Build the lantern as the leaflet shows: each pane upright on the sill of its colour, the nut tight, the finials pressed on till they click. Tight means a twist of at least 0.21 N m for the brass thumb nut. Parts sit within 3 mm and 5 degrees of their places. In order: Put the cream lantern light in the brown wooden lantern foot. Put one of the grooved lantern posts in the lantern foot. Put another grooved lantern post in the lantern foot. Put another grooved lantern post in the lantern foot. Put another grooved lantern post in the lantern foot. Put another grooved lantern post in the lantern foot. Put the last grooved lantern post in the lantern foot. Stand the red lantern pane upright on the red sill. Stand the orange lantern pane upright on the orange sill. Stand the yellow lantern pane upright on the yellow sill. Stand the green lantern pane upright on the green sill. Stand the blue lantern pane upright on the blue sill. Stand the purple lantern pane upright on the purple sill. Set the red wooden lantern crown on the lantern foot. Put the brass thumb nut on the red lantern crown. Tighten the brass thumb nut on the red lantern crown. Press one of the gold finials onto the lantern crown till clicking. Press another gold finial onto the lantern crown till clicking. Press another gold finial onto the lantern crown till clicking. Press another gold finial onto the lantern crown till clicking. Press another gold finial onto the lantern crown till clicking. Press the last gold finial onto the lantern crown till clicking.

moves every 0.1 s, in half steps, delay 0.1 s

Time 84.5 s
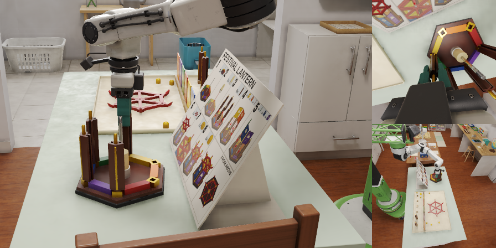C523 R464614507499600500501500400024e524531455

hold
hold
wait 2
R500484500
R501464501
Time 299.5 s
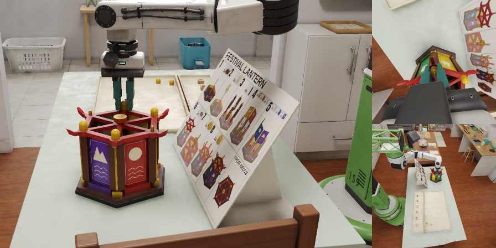C523 R464605507500600500600500501017e542539483

hold
R500504500
R500496500
R500494500
hold
hold
R500496500500500500514
R500498500
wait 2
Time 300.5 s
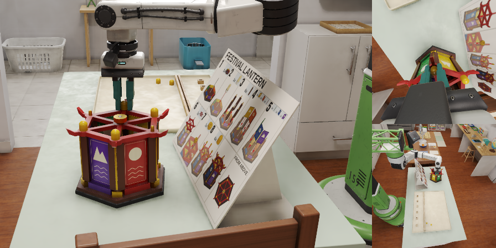C523 R464605507500600500600500501017e543539483

hold
hold
hold
hold
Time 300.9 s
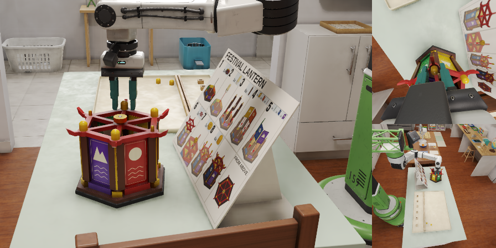C523 R464605507500600500600500501031e542539483

hold
R501484501
R501466504500498500500
R499462523500490500500
R495472551500480500500
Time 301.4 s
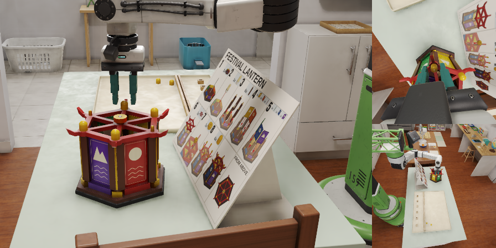C523 R464599509500600500600500504031e542537483

R494490582500474500500
R493508602500470500500e454518518
R493520610500466500500
R491524611500466500500
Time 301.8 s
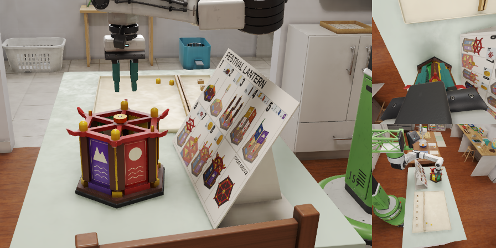C523 R462600529500600500596500526031e533541486

R493524613500468500500
R494526612500468500500
R497526612500468500500
R501526610500468500500e444538552
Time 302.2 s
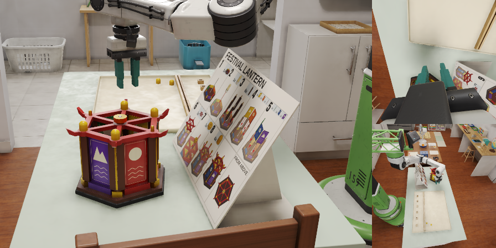C523 R461605550500600499589500546031e524548493

R504526611500468500500e447536555
R507526611501468501500e451540562
R510526611501468501500e455542566
R514526610500468500500
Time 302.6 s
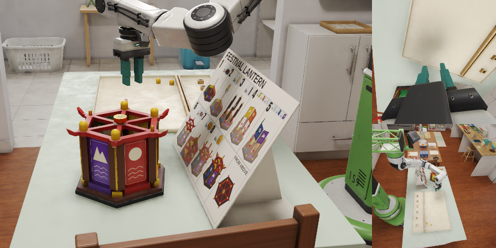C523 R463611577500600500574501568031e510558509

R516526608501468499500
R518526608501468499500
R521526608501468501500
R523526610500468503500
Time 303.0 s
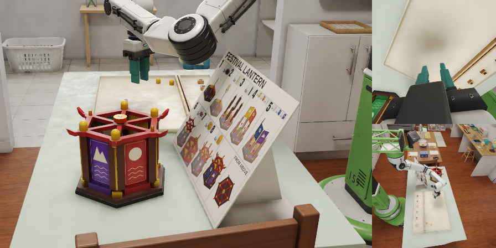C523 R466616597501600500558500582031e504565522

R524526609500468500500e475530585
R526526607500470500500
R528526604501470501500
R530526606501468501500
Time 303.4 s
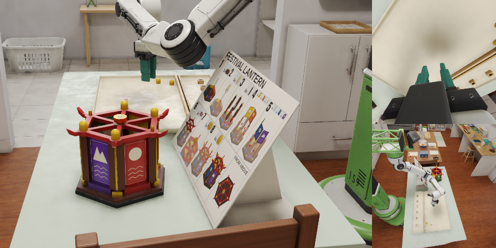C523 R471622621500600499537501593031e499572541

R533526606501468501500
R534526607500468500500e496516590
R534526605500468500500e498510592
R534526605501470501500e502506591
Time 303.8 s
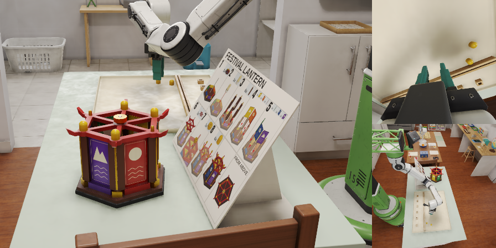C523 R478628643501600499514501599031e498577561

R536524600501472501500e507504587
R533522592501472501500e508500580
R524516570503478500500
R517510547503486500500
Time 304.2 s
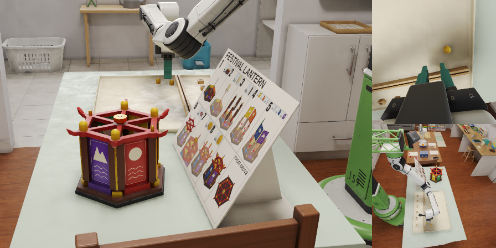C523 R486633664500600499493501600031e499578580

R508504523
hold
hold
hold
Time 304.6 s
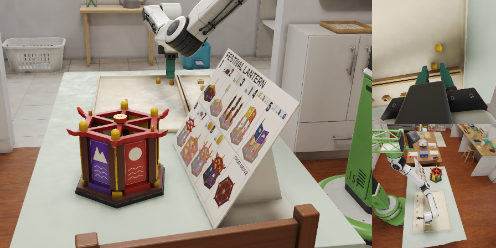C523 R487634668500600500489500599031e500578586

R503508500
R507516499
R507522499
R504524499
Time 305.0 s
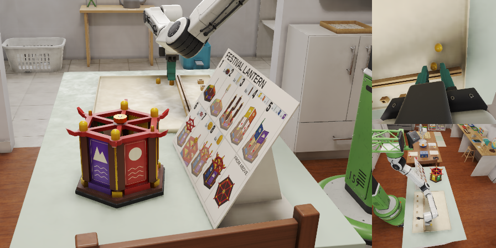C523 R488637668500600500489500599031e500579586

R504524499
R503520500
R500512500
R500504500501498501500
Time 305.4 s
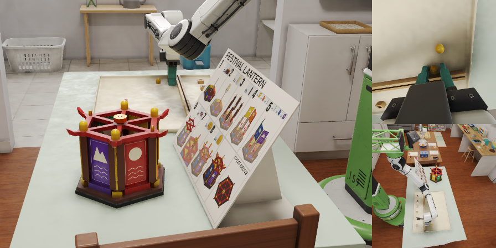C523 R489641668500600500489500599031e502580585

hold
R500498500499500501469
hold
R500500500500500500500
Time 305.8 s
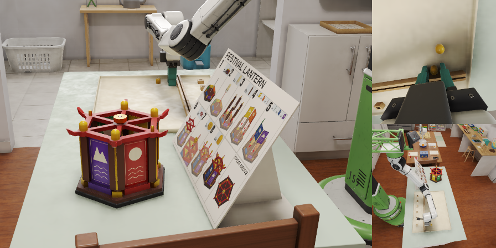C523 R489642668499600500488500599031e502580586

hold
hold
hold
hold
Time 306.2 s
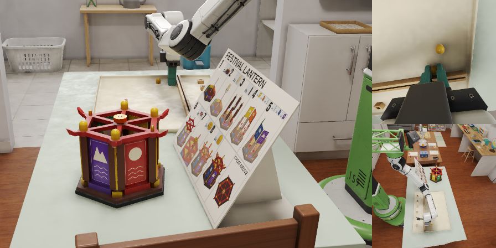C523 R489642668500600500488500599017e502580585

hold
R500490500
R500478500
R500464500
R500458500
R500464500e486486499
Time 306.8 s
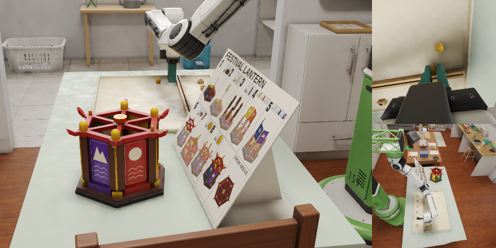C523 R489636668499600500488500599017e501579585

R500474500
R500486500
hold
hold
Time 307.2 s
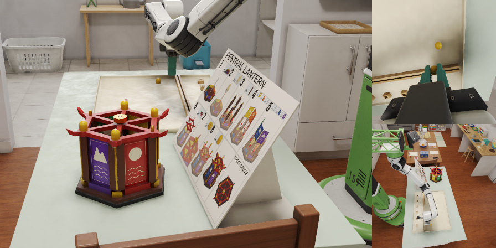C523 R488632668500600500488500599017e499578585

hold
Re487490498
Re469470496
R500498500e455454495
Re452448498
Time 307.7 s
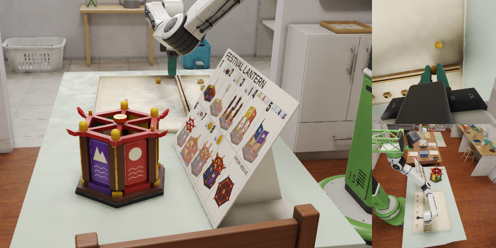C523 R489632668499600500488500599017e494572585

Re453444502
Re456440505
Re460438510
Re463438513
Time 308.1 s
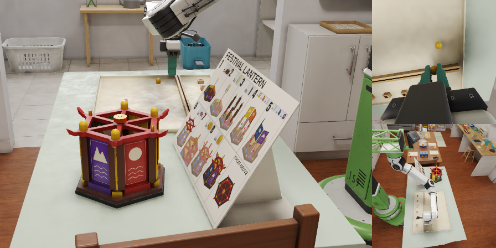C523 R489632668499600500488500599017e486563585

Re467436517
Re471434522
Re475432523
Re479432527
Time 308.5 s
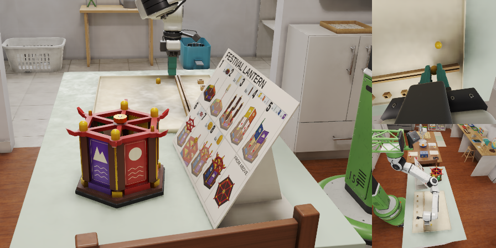C523 R489632668499600500488500599017e478545591

Re485444522
hold
hold
hold
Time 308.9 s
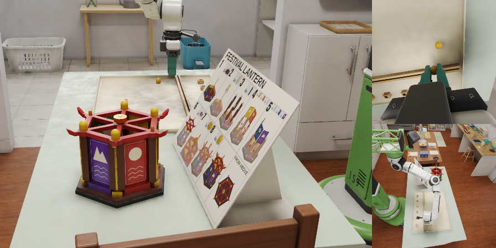C523 R489632668499600500488500599017e476538594

hold
Re505520490
Re509540481
Re514548479
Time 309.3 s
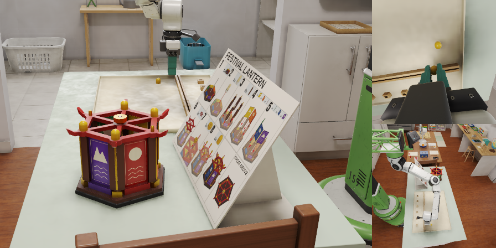C523 R489632668500600500488500599017e476540593

Re515546481
R500492497e512538481
R500478492500502500500e504520480
R498466472500504500500
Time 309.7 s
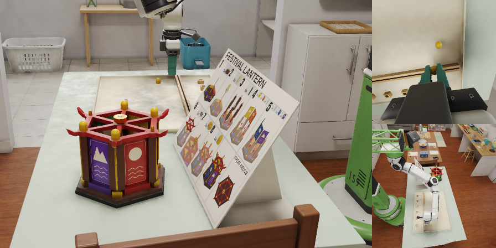C523 R489630667500600500488500599017e479549588

R497462438500506500500
R498466409500508500500
R498472395499510499500e486478399
R499474390499512499500e491474396
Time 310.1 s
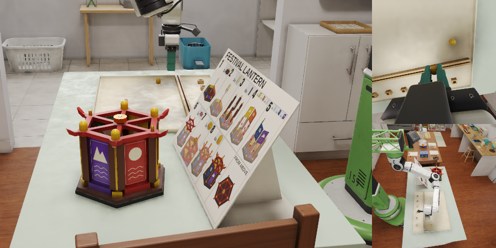C523 R488623653499600501493499600017e477548575

R497476388497510500500e499474392
R497478388497510500500e507474393
R497478388499510499500e514470389
R499478387499510499500e521468388
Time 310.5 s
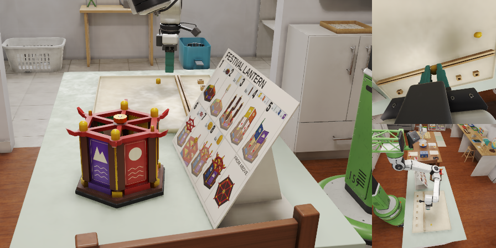C523 R487618629499600500501500600017e476543552

R499478387499510499500e528464389
R497478388499510499500e537460392
R497478388499510499500e544454394
R499480390500510500500e554456399
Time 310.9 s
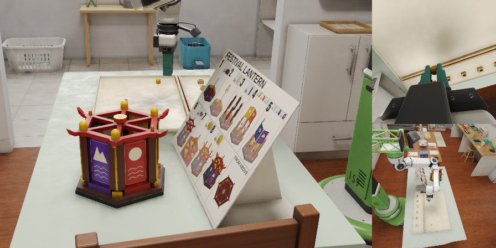C523 R487613602500600500510500600017e485532522

R497480391500510500500e561452400
R496478389499510499500e567450408
R496478389499510499500e574446412
R499478390500508500500e591466416
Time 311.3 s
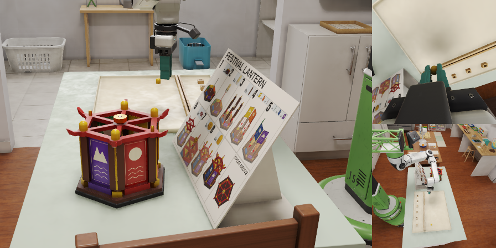C523 R486608578500600500517500598017e499522501

R499478390500508500500e615498413
R496478389500510500500e629528424
R496478389497510500500e623522438
R499480390497510500500e618520454
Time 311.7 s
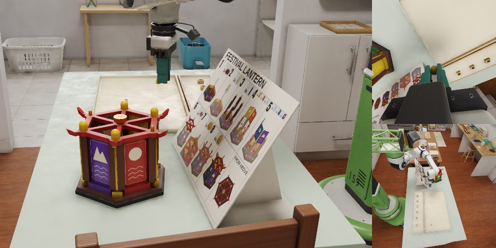C523 R485603554500600501524500597017e525524485

R499478390500510500500e609504465
R497480388500510500500e601506474
R496478389499510501500e587498482
R497478391499510499500e580510489
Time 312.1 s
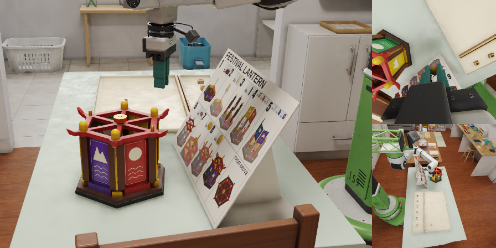C523 R484599531500600501531500595017e547525479

R497478388499510499500e570504493
R497480388500510500500e555490495
R496480389499510501500e546472493
R497480391499510501500
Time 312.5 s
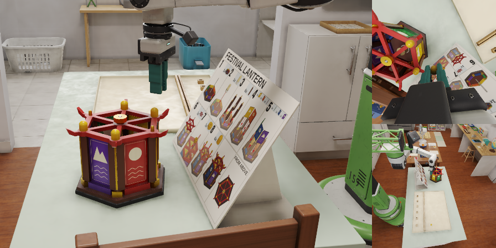C523 R484595510500600501537499593017e558525478

R496484389499510501500
R497490391500510500500
R498498395499512499500
R499510416497510500500e500500500
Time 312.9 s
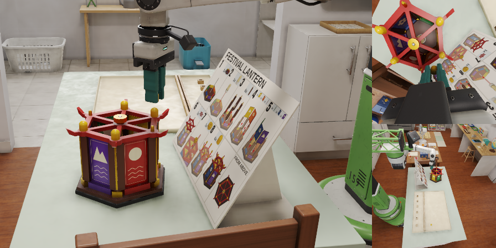C523 R483592486500600501544499590017e564521477

R498520448499508501500e497502500
R498520474e496508501
hold
R500502500
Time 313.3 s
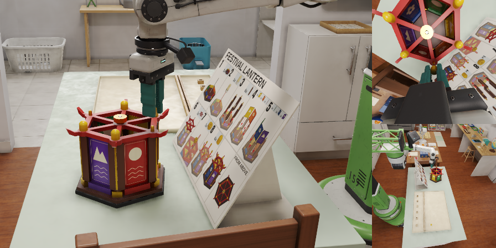C523 R483596476500600500548500587017e564522477

hold
hold
R501510501
R500522500
R500526500
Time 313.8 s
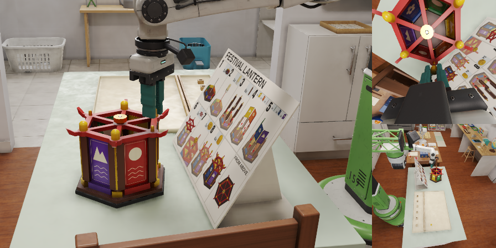C523 R483597476500600500548500587017e564524478

R499524501
R500520500
R500516500
R500514500
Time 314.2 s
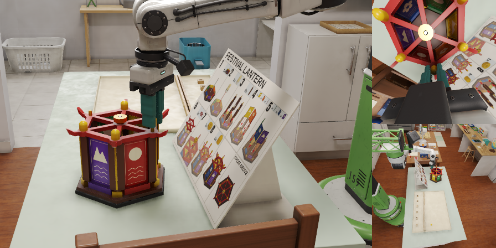C523 R483602476500600500548500587017e564526478

R500514500
R500508500
hold
hold
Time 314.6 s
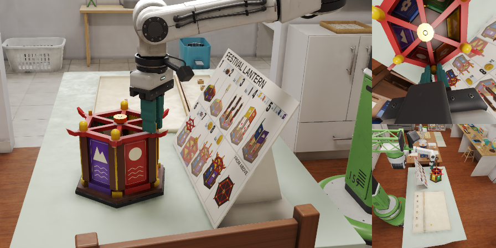C523 R482604476499600500548500587017e563528478

R501508501
R501512501
R500516500
R500518500
R501518501
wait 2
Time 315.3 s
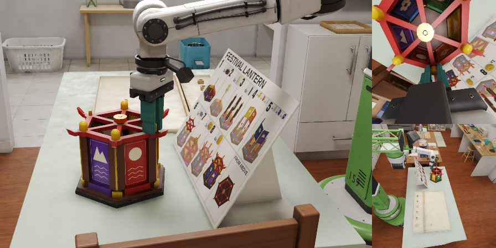C523 R482605476500600500549500587017e563528478

R501504501
R501496501
hold
R501494501
Re497488497
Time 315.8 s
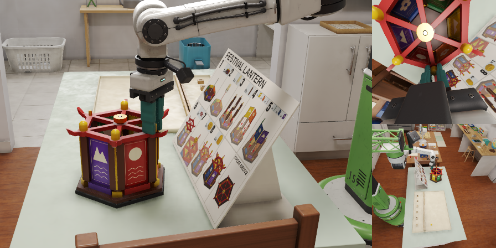C523 R482605476500600500549500587017e563528478

hold
hold
R501498501500500500514
R500500500
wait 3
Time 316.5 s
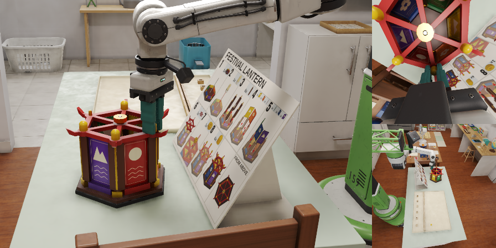C523 R482605476500600500549500587017e563527478

hold
hold
R501500501
hold
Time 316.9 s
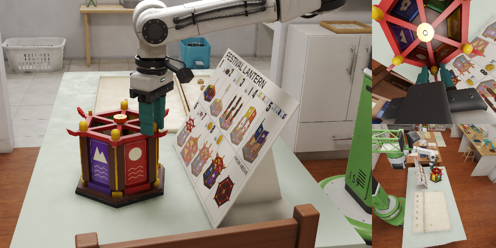C523 R482605476500600500549500587031e563527478

hold
hold
R500482500
R500462503
R499444514
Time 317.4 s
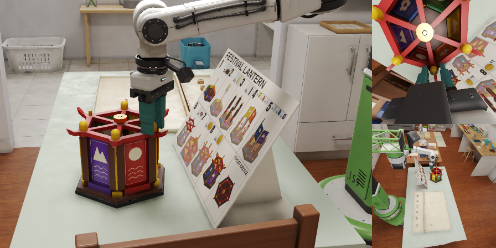C523 R483604476500600500548500587031e563527478

R499438531
R497452565
R496476596
R496496610
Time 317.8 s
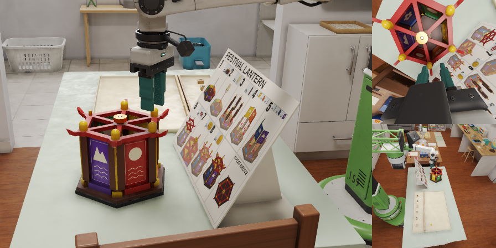C523 R482592483499600500548500588031e564521477

R496510613
R497520612
R497524612
R497526612
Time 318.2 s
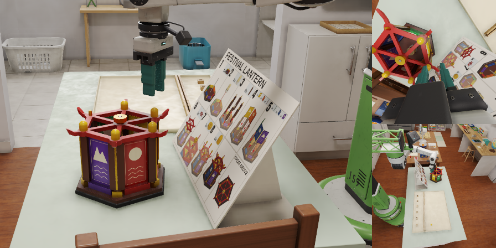C523 R481595510499600500548501587031e556527478

R497528612e439530513
R496526610e433528516
R496526610e426532523
R496526610e421536529
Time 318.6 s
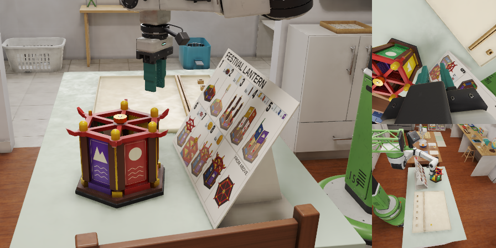C523 R481600531500600500548500587031e546531480

R496526610
R497526612
R497526612
R496526610
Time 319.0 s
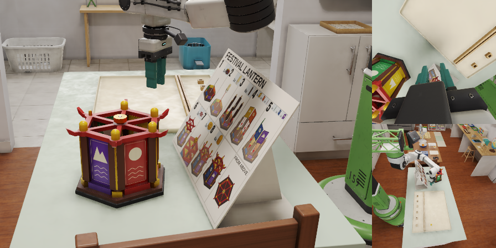C523 R480605555500600500548500587031e528540488

R496526610e417540566
R497526609e419536572
R497526609e426538579
R496526610e433538587
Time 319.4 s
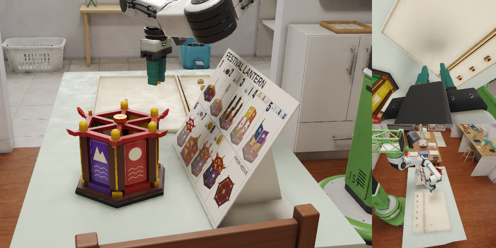C523 R479611578500600500548500588031e510549502

R496526610e437536591
R496526610e444534595
R497526612e451532597
R496526610e456526600
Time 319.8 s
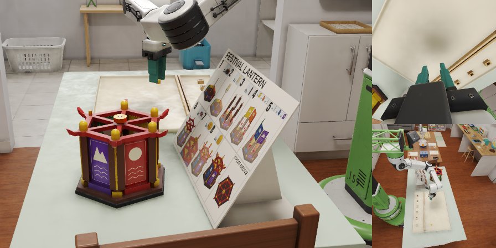C523 R478617602500600500548500587031e497557522

R497526609e463522602
R496526610e470520604
R496526610501498501500e475514605
R496526610e479510607
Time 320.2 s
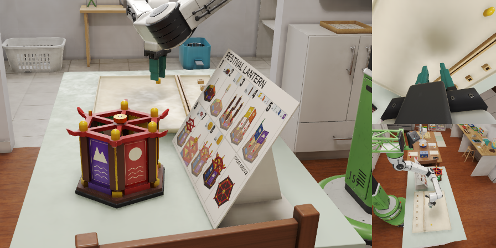C523 R478623626500600499548500588031e488562544

R494526612e487510607
R496526610e499514608
R496524607e503506606
R495522597e503496598
